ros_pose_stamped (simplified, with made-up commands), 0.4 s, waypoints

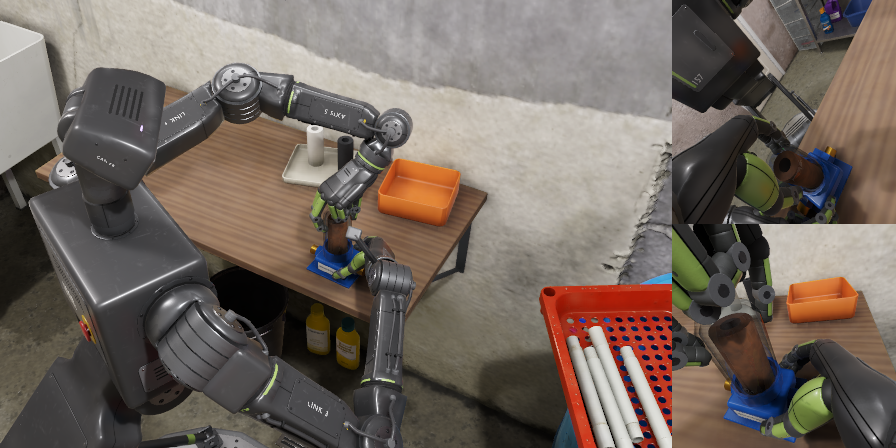R 459 9 28, -26 68 -69, 93 37 1, 63, tips 15 4 126, 24 83 125, 7 83 125, -10 43 56, -22 42 51. L 448 32 135, 0 1 -100, 98 -18 0, 49, tips 14 -16 124, 24 -81 125, 6 -80 125, -10 -43 56, -22 -41 51. Base. Camera -158 -826 1063, 43 61 -67, 81 -58 -1
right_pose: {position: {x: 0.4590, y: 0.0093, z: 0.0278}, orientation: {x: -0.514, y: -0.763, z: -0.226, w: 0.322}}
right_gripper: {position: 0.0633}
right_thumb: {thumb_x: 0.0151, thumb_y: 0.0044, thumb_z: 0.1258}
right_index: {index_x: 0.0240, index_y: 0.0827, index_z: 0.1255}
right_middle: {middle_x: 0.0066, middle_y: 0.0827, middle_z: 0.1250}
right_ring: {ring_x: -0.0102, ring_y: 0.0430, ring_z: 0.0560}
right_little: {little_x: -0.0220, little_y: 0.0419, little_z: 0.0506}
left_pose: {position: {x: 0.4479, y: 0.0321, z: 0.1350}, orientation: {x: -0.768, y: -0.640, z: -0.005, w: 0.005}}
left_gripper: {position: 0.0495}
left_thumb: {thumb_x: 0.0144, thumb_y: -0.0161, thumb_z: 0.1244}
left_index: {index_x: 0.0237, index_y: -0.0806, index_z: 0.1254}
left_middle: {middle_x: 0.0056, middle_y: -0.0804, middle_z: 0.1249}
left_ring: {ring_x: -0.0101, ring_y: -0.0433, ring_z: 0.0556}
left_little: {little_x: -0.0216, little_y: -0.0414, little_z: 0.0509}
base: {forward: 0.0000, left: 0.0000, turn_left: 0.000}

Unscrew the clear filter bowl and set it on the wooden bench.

right_pose: {position: {x: 0.4593, y: 0.0089, z: 0.0260}, orientation: {x: -0.516, y: -0.761, z: -0.224, w: 0.322}}
right_gripper: {position: 0.0483}
right_thumb: {thumb_x: 0.0173, thumb_y: 0.0416, thumb_z: 0.1218}
right_index: {index_x: 0.0217, index_y: 0.0599, index_z: 0.1217}
right_middle: {middle_x: 0.0057, middle_y: 0.0637, middle_z: 0.1208}
right_ring: {ring_x: -0.0106, ring_y: 0.0424, ring_z: 0.0558}
right_little: {little_x: -0.0216, little_y: 0.0419, little_z: 0.0505}
left_pose: {position: {x: 0.4473, y: 0.0329, z: 0.1351}, orientation: {x: -0.426, y: -0.905, z: -0.003, w: 0.003}}
left_gripper: {position: 0.0349}
left_thumb: {thumb_x: 0.0198, thumb_y: -0.0597, thumb_z: 0.1091}
left_index: {index_x: 0.0219, index_y: -0.0570, index_z: 0.1212}
left_middle: {middle_x: 0.0054, middle_y: -0.0593, middle_z: 0.1187}
left_ring: {ring_x: -0.0102, ring_y: -0.0436, ring_z: 0.0553}
left_little: {little_x: -0.0212, little_y: -0.0413, little_z: 0.0509}
base: {forward: 0.0002, left: -0.0001, turn_left: 0.000}
